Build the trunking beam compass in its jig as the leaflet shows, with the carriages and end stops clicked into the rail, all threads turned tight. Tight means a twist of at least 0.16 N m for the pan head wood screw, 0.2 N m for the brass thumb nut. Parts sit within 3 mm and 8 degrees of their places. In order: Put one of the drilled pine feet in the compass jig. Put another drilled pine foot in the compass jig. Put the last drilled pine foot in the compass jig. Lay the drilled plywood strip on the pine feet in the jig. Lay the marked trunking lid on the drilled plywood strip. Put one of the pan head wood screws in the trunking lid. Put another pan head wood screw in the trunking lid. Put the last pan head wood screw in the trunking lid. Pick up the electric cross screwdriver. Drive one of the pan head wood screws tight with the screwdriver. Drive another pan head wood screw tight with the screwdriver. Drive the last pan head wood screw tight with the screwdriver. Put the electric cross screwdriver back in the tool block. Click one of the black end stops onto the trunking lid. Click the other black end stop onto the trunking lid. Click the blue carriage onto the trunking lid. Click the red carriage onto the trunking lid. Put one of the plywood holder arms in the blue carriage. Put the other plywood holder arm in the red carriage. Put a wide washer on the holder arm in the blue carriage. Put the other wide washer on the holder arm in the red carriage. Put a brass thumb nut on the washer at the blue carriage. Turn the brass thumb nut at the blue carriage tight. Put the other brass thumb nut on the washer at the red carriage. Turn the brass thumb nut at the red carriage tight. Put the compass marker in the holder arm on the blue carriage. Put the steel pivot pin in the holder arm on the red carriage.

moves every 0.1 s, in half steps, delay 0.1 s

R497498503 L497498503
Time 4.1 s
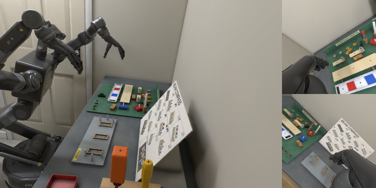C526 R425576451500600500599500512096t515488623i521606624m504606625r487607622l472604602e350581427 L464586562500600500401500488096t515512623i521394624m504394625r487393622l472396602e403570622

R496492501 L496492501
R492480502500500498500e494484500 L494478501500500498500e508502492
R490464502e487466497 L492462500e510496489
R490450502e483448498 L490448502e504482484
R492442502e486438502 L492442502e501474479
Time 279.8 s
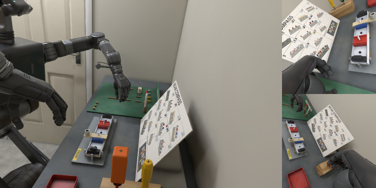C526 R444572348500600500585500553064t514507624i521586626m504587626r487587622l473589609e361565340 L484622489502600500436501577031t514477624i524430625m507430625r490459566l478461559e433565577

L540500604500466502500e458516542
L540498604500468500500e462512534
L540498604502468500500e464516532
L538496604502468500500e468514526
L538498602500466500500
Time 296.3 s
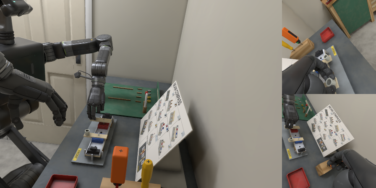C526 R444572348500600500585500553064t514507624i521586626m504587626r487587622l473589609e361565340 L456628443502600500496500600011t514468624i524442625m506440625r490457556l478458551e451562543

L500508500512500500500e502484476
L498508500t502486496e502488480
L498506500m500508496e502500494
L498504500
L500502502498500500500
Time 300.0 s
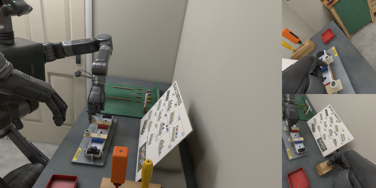C526 R444572348500600500585500553064t514507624i521586626m504587626r487587622l473589609e361565340 L456626443502600497496503600071t515512623i516395624m506457576r490460566l479461559e450562545

L502490510500494500500t500495501i500506501
L506478522500486500500t500489501i500511501e490480514
L514474544500472500500t500488501i500511501e480472540
L524482570500460500500t500489499i500512495e472478558
L534492592500452500500t500490494i500513487e464488576
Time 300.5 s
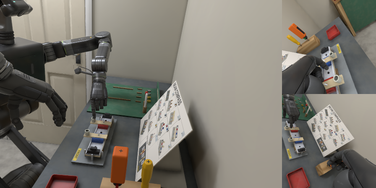C526 R444572348500600500585500553064t514507624i521586626m504587626r487587622l473589609e361565340 L458623449502600497482503598054t515501624i515406625m506457574r490460566l479461560e448559549

L540496604500448500500t500488487i500513483e458496582
L540498606500448500500t501489484i501510487
L540498606502446500500t501490488i501510495
L538498602502448500500t501493494i501503499
L540498604502446500500t500497498i501504500e454514562
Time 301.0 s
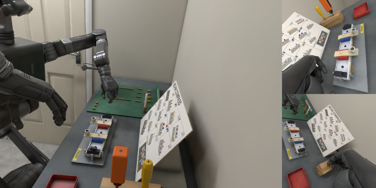C526 R444572348500600500585500553064t514507624i521586626m504587626r487587622l473589609e361565340 L470622477503600498437503577025t516482607i517427608m506457574r490460566l479461560e436560573

L540500606502446502500t500495499i500502500e454514556
L540498604502448502500
L540498604502448500500t500499499i500502499
L542498602502448500500t500497499i501505498m500500498r500500498l500500498
L546498602500446500500t500499500i500499500m500499500r500500501l500500501
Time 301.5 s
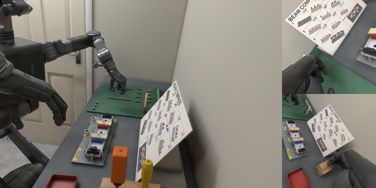C526 R444572348500600500585500553064t514507624i521586626m504587626r487587622l473589609e361565340 L480622501502600500410502544020t516479606i517430607m506457574r490460566l479461559e427565584

L550498598500446500500t500498500i500502500r500500499l500500499e476510520
L554498594502446500500t500500501i499497501m500500501r500500501l500500501e486504512
L560498592502446500500e496496502
L564498590502448502500
L566496588502448500500
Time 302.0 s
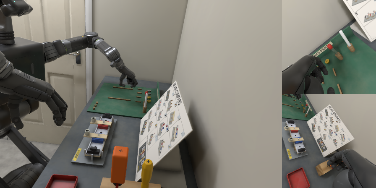C526 R444572349500600500585500553064t514507624i521586626m504587626r487587622l473589609e361565340 L494622526501600500400501498019t516477607i517429607m506456574r490460566l479461559e421567589

L566498588500448500500
L566498590500446500500
L564498588502446500500
L564498588502448500500e532486470
L566498586500448500500e536484464
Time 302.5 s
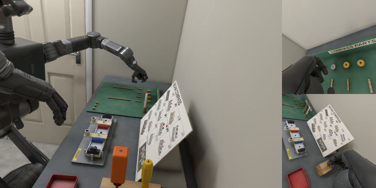C526 R444572349500600500585500553064t514507624i521586626m504587626r487587622l473589609e361565340 L512622549500600500412500452019t516477607i517429608m507456574r490460566l479461560e425566585

L566496588500446498500
L562506584502448498500
L558522578502450500500
L546540560500452500500
L526554534500460498500
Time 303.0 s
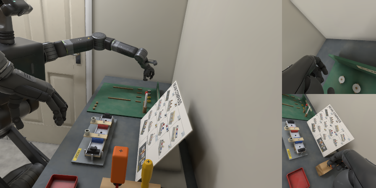C526 R444572349500600500585500553064t514507624i521586626m504587626r487587622l473589609e361565340 L528625570499600500443500418019t516477607i517429608m507456574r490460566l479461560e437566574

L510556514502470498500
L502548504502482500500
L498530498e510512484
L498512498e504500492
L498500498500500498500
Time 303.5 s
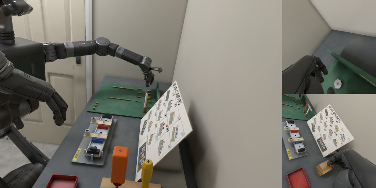C526 R444572349500600500585500553064t514507624i521586626m504587626r487587622l473589609e361565340 L531637573499600500459500409019t516477607i517429608m507457574r490460566l479461560e444572565

hold
hold
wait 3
L496498498
hold
hold
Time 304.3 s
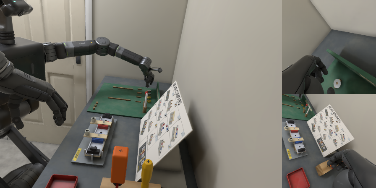C526 R444572349500600500585500553064t514507624i521586626m504587626r487587622l473589609e361565340 L530637573500600500459500409019t516477607i517429608m507457574r490460566l479461560e444571565

hold
L498510500
L500526502
L500536502
L500534500
L498528500
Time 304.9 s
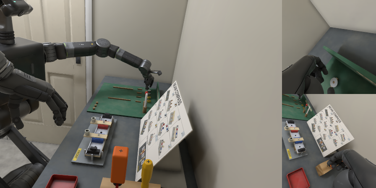C526 R444572349500600500585500553064t514507624i521586626m504587625r487587622l473589609e361565340 L531643573500600500459500409019t516477607i517429608m507457574r490460566l479461560e444574564

L498522500
L498510500
hold
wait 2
Lt501495500i501505500
hold
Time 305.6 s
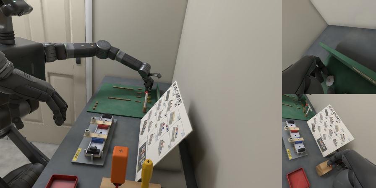C526 R444572349500600500585500553064t514507624i521586626m504587626r487587622l473589609e361565340 L531647573500600500459500409019t516477607i517429608m507457574r490460566l479461560e445576563

Li501505500
Li500505500
Li500505500
Lt500499499i500505500
Lt500497499i500505500
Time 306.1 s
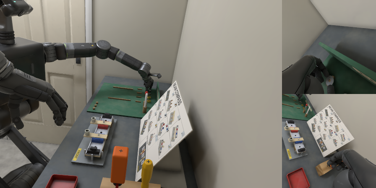C526 R444572349500600500585500553064t514507624i521586626m504587626r487587622l473589609e361565340 L531647573500600500459500409010t517472607i518437608m507457574r490460566l479461560e445576563

Lt500496500i500505500
Lt500499500i500501499
Lt501497498i501504497m500500498r500500498l500500498
Lm500500497r500500497l501500497
L498496500t500496498i501505498m500500497
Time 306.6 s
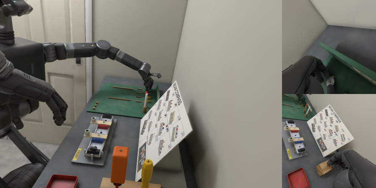C526 R444572349500600500585500553064t514507624i521586626m504587626r487587622l473589609e361565340 L531647573500600500459500409008t518471607i518438608m507457573r490460566l479461559e445576563

L498492500m500500497r500500497l501499497
L498488500i501506498m500500497r500500497
L498484500m500500497l500500498
L498480500m500500497r500500497l500500498
L498470500500504500500
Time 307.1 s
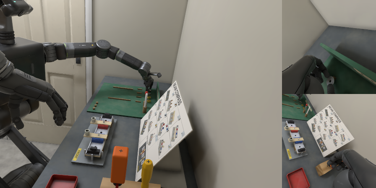C526 R444572349500600500585500553064t514507624i521586626m504587626r487587622l473589609e361565340 L531645573500600500459500409007t518470607i518438609m507456568r490460561l479460555e444575564

L498456500500510500500m500500497r500499498l500499498
L496436496500520500500e482466524
L490418486498532500500e470456538
L478418464498540500500i501506497m500499499r499499499l500499499
L462440436500542500500
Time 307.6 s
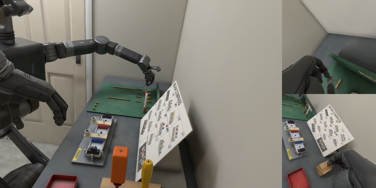C526 R444572349500600500585500553064t514507624i521586626m504587626r487587622l473589609e361565340 L530633572500600500447500415007t518470607i518438609m507456565r490459558l479459553e440569569

L452466414500544500500
L448484404500544500500
L448494402500544500500e476494524
L446500402498544500500e480492518
L444498400498544500500
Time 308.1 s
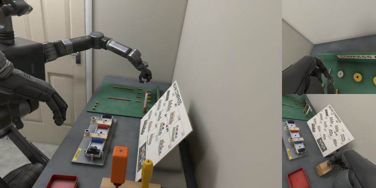C526 R444572349500600500585500553064t514507624i521586626m504587626r487587622l473589609e361565340 L519624551500600501419501441008t518470607i518438609m507455564r490458558l478458552e432565579

L444500404498544502500
L446498400500544502500
L448500402500544502500
L446498400498544500500e506492492
L446498402498544500500e508492490
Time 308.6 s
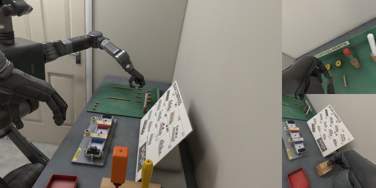C526 R444572349500600500585500553064t514507624i521586626m504587626r487587622l473589609e361565340 L505624526500600501403500477008t518470607i518438609m507455564r490458558l478458552e430564581

L446496402498544500500e512486484
L448498402500544502500
L452498398500544500500
L456500398498544500500
L462498398498544500500e530486458
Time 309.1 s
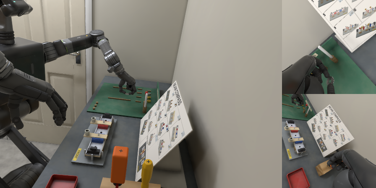C526 R444572348500600500585500553064t514507624i521586626m504587626r487587622l473589609e361565340 L491624498500600501402500519008t518470607i518438609m507455564r490458558l478458552e436561574

L466498394498544502500e536484444
L470496394500544500500e536486442
L470498392498544500500e536490436
L470498394498544500500e534492434
L472498396498544500500e532494428
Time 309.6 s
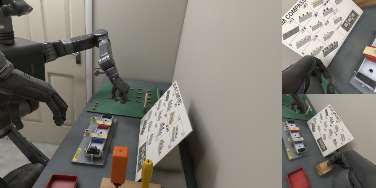C526 R444572348500600500585500553064t514507624i521586626m504587626r487587622l473589609e361565340 L483624473500600500415500552008t518470607i518438609m507455564r490458558l478458552e443558561

L470496394498544500500
L470498394500544500500t498497499r500499500
L472496394498544500500
L472498394498544500500e522508416
L472498398498542500500e518510414
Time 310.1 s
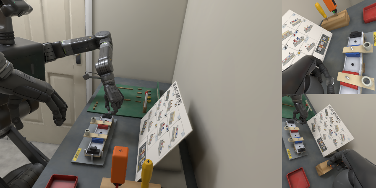C526 R444572348500600500585500553064t514507624i521586626m504587626r487587622l473589609e361565340 L476624445500600501442499581008t517470607i518438609m507455564r490458558l478458552e450558542

L470498398498542500500e516516412
L474506408498540500500
L480514424498534500500
L486520450498524500500
L492528478498514498500
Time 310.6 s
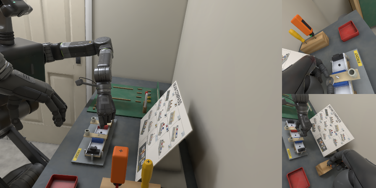C526 R444572348500600500585500553064t514507624i521586626m504587625r487587622l473589609e361565340 L469626420499600500474499596008t517470607i518438609m507455564r490458558l478458552e454563521

L496524496
L498512504500502500500
L498502502500500500500
L500498502
hold
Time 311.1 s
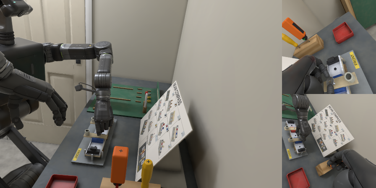C526 R444572348500600500585500553064t514507624i521586626m504587626r487587622l473589609e361565340 L468630417500600500480500598008t517470607i518438609m507455564r490458558l478458552e454568517

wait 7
L500498504
hold
hold
hold
L498498502498500498500
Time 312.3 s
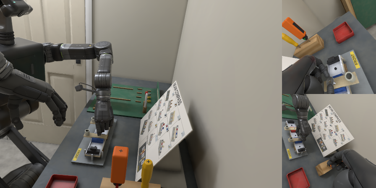C526 R444572348500600500585500553064t514507624i521586626m504587626r487587622l473589609e361565340 L468631417500600500480500598008t517470607i518438609m507455564r490458558l478458552e454568518

L498500502494500494500
L500504502492500492500
L498504502
L498506502
L498506504e500500494
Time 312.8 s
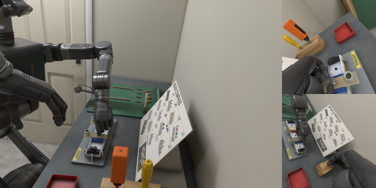C526 R444572348500600500585500553064t514507624i521586626m504587626r487587622l473589609e361565340 L469631417504600496480504598008t517470607i518438609m507455564r490458558l478458552e454568519

L498506504e500500494
L500506502e500502494
L498508502
L498508502
L498508502
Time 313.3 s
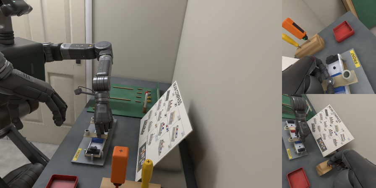C526 R444572348500600500585500553064t514507624i521586626m504587626r487587622l473589609e361565340 L468634417503600496480504598008t517470607i518438609m507455564r490458558l478458552e454568519

L500510502
L500506502
hold
hold
Lt500498498i501505497
Lt500499499i500502499
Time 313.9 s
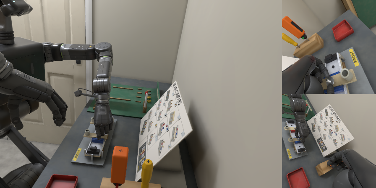C526 R444572348500600500585500553064t514507624i521586626m504587626r487587622l473589609e361565340 L469636417504600496480504598008t517470607i518438609m507455564r490458558l478458552e454569518

L498496504t500501500i500499500
L498494504t500502500i500498500
Lt500503500i500497500
L498492502t499505500i499494500m500501503r500500502l500501501
L498478502t499507500i499492499m500501506r500500503l500502503
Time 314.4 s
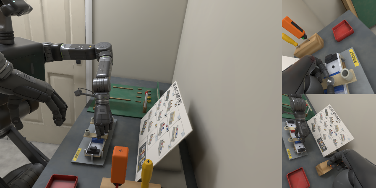C526 R444572348500600500585500553064t514507624i521586626m504587626r487587622l473589609e361565340 L469635417504600496480504598011t517472607i518436609m507456564r490458558l478458552e454569519

L500462508500498500500t499504499m500501507r500500504l500501502
L504452538500482500500t500502499m500500506r500502506l501502503
L508456570500464500500m500500504r500502504l501501505e490446558
L512470598500454502500r500502503e486450574
L514486608500450502500m500500502r500500502
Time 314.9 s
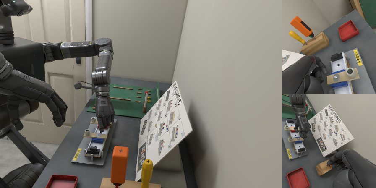C526 R444572348500600500585500553064t514507624i521586626m504587625r487587622l473589609e361565340 L470627424504600497468504595020t516477606i517429608m507457573r490460564l479461556e453562525

L514498612502448502500
L514500610502450502500
L514500608502450502500e478492576
L514500610502450500500
L516498610502450500500
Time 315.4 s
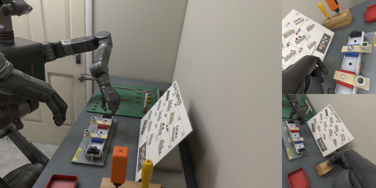C526 R444572348500600500585500553064t514507624i521586626m504587626r487587622l473589609e361565340 L474626451503600498430503572020t517478606i517429608m507457574r490460566l479461559e449558547

L516498612502450502500
L516498612500450502500e468506564
L514500610500450502500e466504560
L518500608502450502500e466504558
L524498610502448502500
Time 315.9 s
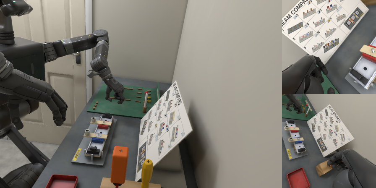C526 R444572348500600500585500553064t514507624i521586626m504587626r487587622l473589609e361565340 L478626479503600499406503535020t517478606i517429608m507457574r490460566l479461559e441559565

L534498604502450500500
L544500602502450500500
L554500598502448502500e484508522
L562498592500448502500e490500512
L564498588500450500500e496498504
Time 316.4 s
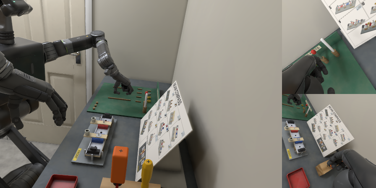C526 R444572349500600500585500553064t514507624i521586626m504587625r487587622l473589609e361565340 L490626508501600501401501485020t517478606i517429608m507457574r490460566l479461559e434562576

L566498590500450500500
L564498588500450500500
L566498590500450500500
L566496588500450500500
L564498588500450500500e520498476
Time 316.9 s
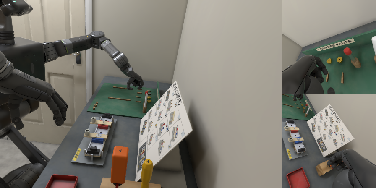C526 R444572349500600500585500553064t514507624i521586626m504587626r487587622l473589609e361565340 L507626531500600500417500444020t517478606i517429608m507457574r490460566l479461559e435564575

L564498588502450500500e524494468
L564498586502450498500
L562504584500450498500
L558510578500452498500
L544528560500458500500
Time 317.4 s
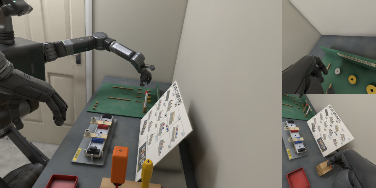C526 R444572348500600500585500553064t514507624i521586626m504587625r487587622l473589609e361565340 L524627553500600500449500414020t517478606i517429608m507457574r490460566l479461559e442566565

L528542536500466498500
L512546516500478498500
L502536506502490498500
L498520500
hold
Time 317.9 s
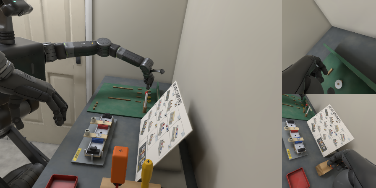C526 R444572349500600500585500553064t514507624i521586626m504587626r487587622l473589609e361565340 L530636559500600500469500405020t517478606i517429608m507457574r490460566l479461559e447571558

L498498500500500500500
hold
hold
hold
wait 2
L496496498
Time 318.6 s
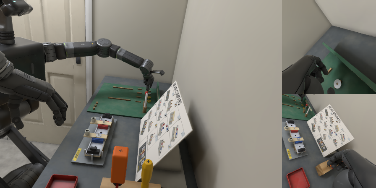C526 R444572349500600500585500553064t514507624i521586626m504587626r487587622l473589609e361565340 L530637559500600500469500405020t517478606i517429608m507457574r490460566l479461559e447572558

hold
hold
hold
L500512500
L500526500
L500536500e506516490
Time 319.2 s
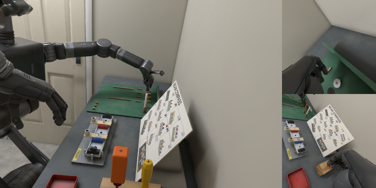C526 R444572349500600500585500553064t514507624i521586626m504587626r487587622l473589609e361565340 L530640559500600500469500405020t517478606i517429608m507457574r490460566l479461559e447573558

L500536502e504512490
L498530502
L498520500
L498510500
hold
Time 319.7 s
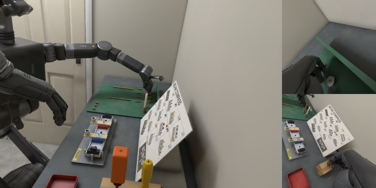C526 R444572349500600500585500553064t514507624i521586626m504587626r487587622l473589609e361565340 L530647559500600500469500405020t517478606i517429608m507457574r490460566l479461559e448576556

L498498500
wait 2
Lt501495500i501505500
hold
Li501505500
Li500505500
Lt500499500i500505500
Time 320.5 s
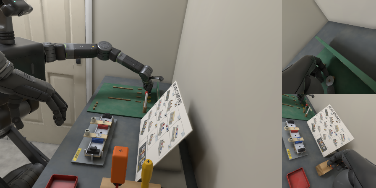C526 R444572349500600500585500553064t514507624i521586626m504587626r487587622l473589609e361565340 L530647559500600500469500405013t517473606i518433608m507457574r490460566l479461559e448576556

Lt500498500i500505500
Lt500497500i501505500
Lt500496500i501505500
Lt500499499i500501499
Lt500497498i500504497m500500497r500500498l500499498
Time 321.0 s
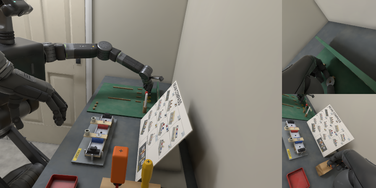C526 R444572349500600500585500553064t514507624i521586626m504587626r487587622l473589609e361565340 L530647559500600500469500405008t517471607i518439609m507457574r490460566l479461559e448576556

Lr500500497l501500497
L498496500t500496498i501505498m500500497l501500497
L498492500m500500497r500500497l501500498
L498488500m500500497r500500497l500500498
L498484500m500500497l500500498
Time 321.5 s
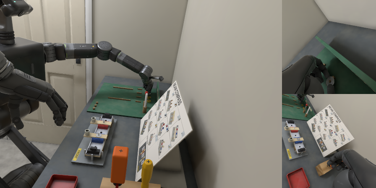C526 R444572349500600500585500553064t514507624i521586626m504587626r487587622l473589609e361565340 L530646559500600500469500405008t518470607i518438608m507457570r490460562l479461556e448576556

L498480502m500500497r500500497l500500498
L496470500
L496458498m500500497r500499498l500499498
L486452478
L472458448
